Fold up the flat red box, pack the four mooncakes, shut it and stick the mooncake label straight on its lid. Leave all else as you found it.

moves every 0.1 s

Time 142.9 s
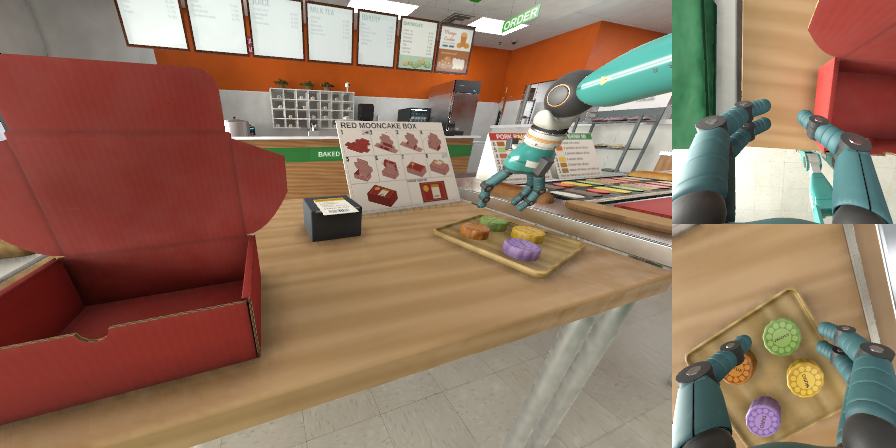C522 R597540381498593536600500503073t500454645i512545647m488545647e610471287 L395524285491595530595500530029t500524646i512478646m488478646e365465202 E483522

hold
hold
R498511499
R497522498
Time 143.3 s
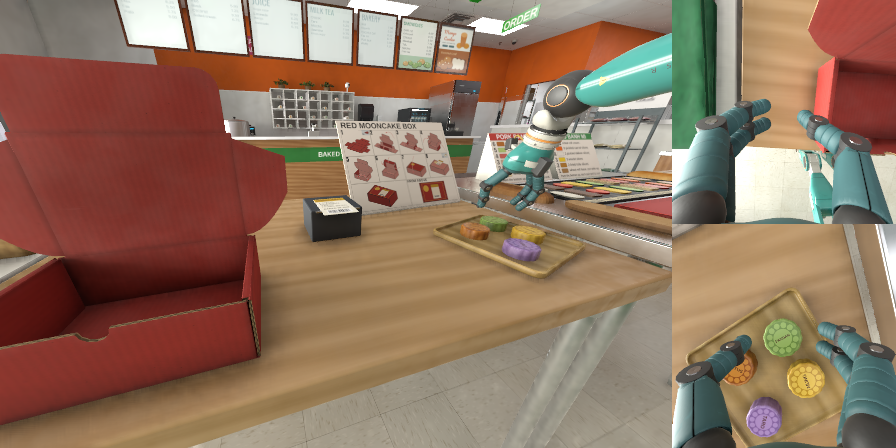C522 R597541381498593536600500503073t500454645i512545647m488545647e610472287 L395524285491595530595500530029t500524646i512478646m488478646e365465202 E483522

R498528499
R500525500
R500515500
R500504500
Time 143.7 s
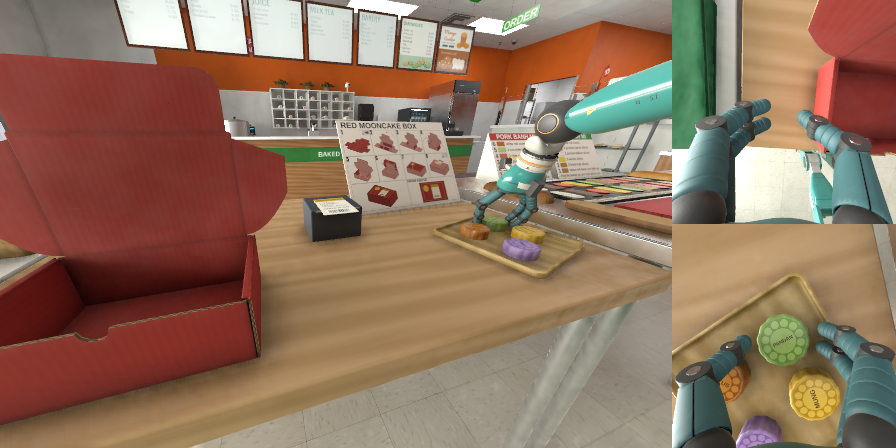C522 R597551380498593535600500504073t500454645i512545647m488545647e609477288 L395524285491595530595500530029t500524646i512478646m488478646e365465202 E483522

R500500500
hold
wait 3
R500499499
hold
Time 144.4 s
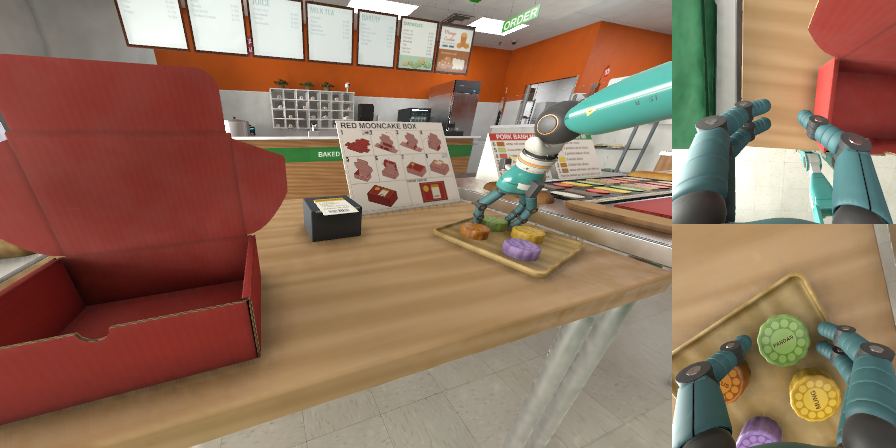C522 R597551380498593536600500503073t500454645i512545647m488545647e609477288 L395524285491595530595500530029t500524646i512478646m488478646e365465202 E483522

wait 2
Rt500505500i500495500m500495500
hold
Rt500505500m500495500
Rt500505500i500495500m500495500
